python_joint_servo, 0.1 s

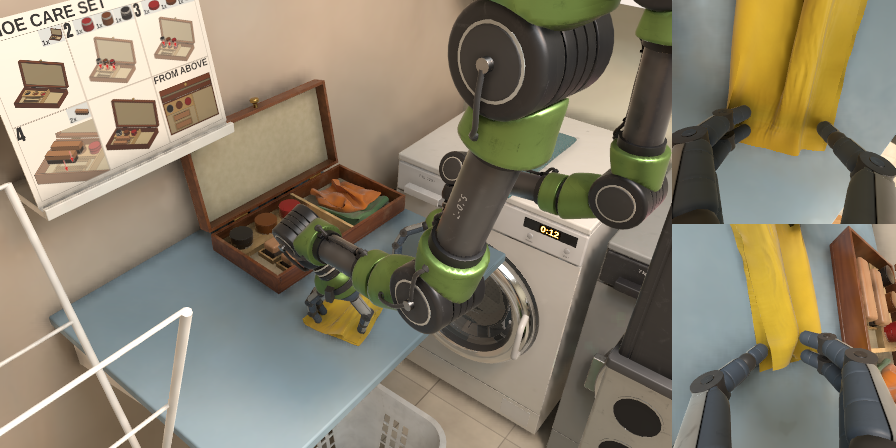R joints 3 -10 91 23 -94 -23, 432 -124 915, 46 52 -72, 84 0 54, 35, tips 0 -26 146, 12 25 147, -12 26 146. L joints -10 7 74 24 -113 26, 433 98 899, 6 -13 -99, -96 -27 -2, 73, tips 0 46 146, 12 -44 147, -12 -45 147. Torso joints 839. Base. Camera -179 808 1815, 53 -61 -59, -75 -66 -1
right.servo_j([0.061, -0.169, 1.585, 0.398, -1.638, -0.405])
right.gripper.move(0.035)
right.move_thumb(0.000, -0.026, 0.146)
right.move_index(0.012, 0.025, 0.147)
right.move_middle(-0.012, 0.026, 0.146)
left.servo_j([-0.180, 0.118, 1.296, 0.419, -1.970, 0.458])
left.gripper.move(0.073)
left.move_thumb(0.000, 0.046, 0.146)
left.move_index(0.012, -0.044, 0.147)
left.move_middle(-0.012, -0.045, 0.147)
torso.move(0.839)
base.move(0.000, 0.000, 0.000)

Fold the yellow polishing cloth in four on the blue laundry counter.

right.servo_j([0.074, -0.199, 1.619, 0.396, -1.646, -0.416])
right.move_index(0.012, 0.026, 0.147)
right.move_middle(-0.012, 0.025, 0.146)
left.move_thumb(0.000, 0.046, 0.145)
left.move_middle(-0.012, -0.044, 0.147)
